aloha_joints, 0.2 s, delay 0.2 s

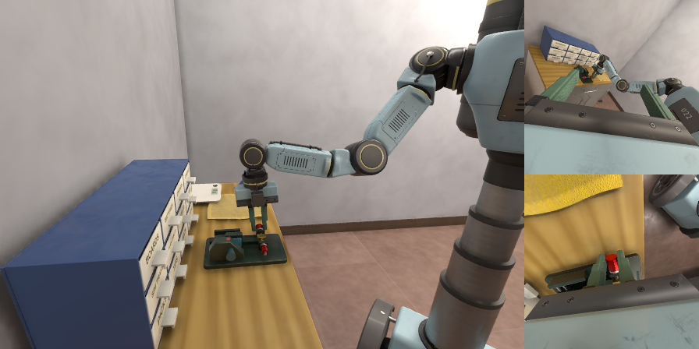R joints 39 12 48 64 -19 -104 87, 433 -523 850, -2 9 -100, -71 70 8, 20. L joints 54 36 -30 87 -51 72 -34, 494 111 1247, -5 -100 -7, -92 1 39, 110. Torso joints 369. Camera 929 -132 1226, -75 -58 -33, -61 79 1
[0.939, 0.622, -0.530, 1.523, -0.897, 1.255, -0.585, 1.00, 0.686, 0.202, 0.838, 1.118, -0.336, -1.807, 1.512, 0.18, 0.369]

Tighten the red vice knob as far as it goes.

[0.939, 0.621, -0.530, 1.523, -0.898, 1.254, -0.585, 1.00, 0.393, -0.060, 0.830, 1.634, -0.252, -1.382, 1.475, 0.15, 0.369]
